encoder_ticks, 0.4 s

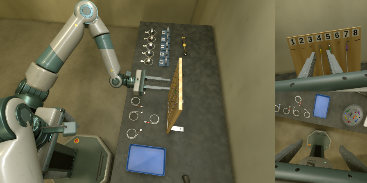R joints 118 10 -57 104 -51 115 -69, 362 0 1350, 0 0 -100, 0 -100 0, 128. L joints -49 124 21 131 -25 -68 -47, 689 358 1157, 100 -5 0, -5 -100 0, 38. Torso joints 719. Base. Camera 592 -57 1842, -7 47 -88, 100 8 -3
3387,2162,1397,3228,1471,3357,1264,128,1487,3464,2285,3537,1769,1280,1516,38,719,0,0,2048

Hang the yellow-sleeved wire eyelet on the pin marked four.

3386,2163,1397,3228,1470,3357,1262,128,1539,3386,2222,3651,1730,1235,1452,74,719,0,0,2048
